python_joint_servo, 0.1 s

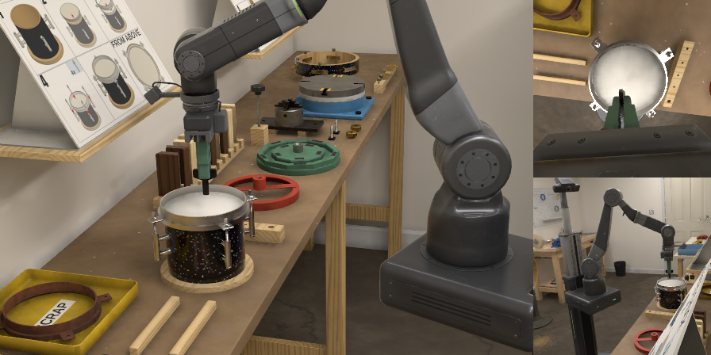R joints -38 31 86 1 63 3, 473 242 1053, -1 1 -100, 57 -82 -1, 5. Torso joints 509. Base. Camera -594 1350 1618, 60 -72 -36, -78 -63 -3
arm.servo_j([-0.661, 0.534, 1.506, 0.013, 1.105, 0.046])
arm.gripper.move(0.005)
torso.move(0.509)
base.move(0.000, 0.000, 0.000)

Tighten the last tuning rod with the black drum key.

arm.servo_j([-0.568, 0.599, 1.395, 0.006, 1.147, -0.179])
arm.gripper.move(0.000)
